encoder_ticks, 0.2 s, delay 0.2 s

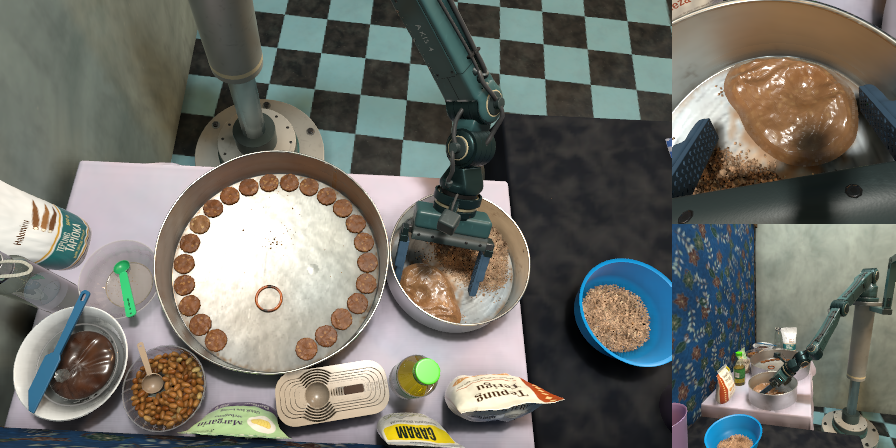R joints -55 113 27 40 12 -136, 500 398 529, 70 -10 -71, -14 -99 0, 110. Camera 708 235 1262, -38 0 -93, -5 100 2
1427,3329,2356,2503,2186,496,110

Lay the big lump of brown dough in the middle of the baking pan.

1448,3360,2301,2465,2172,442,93
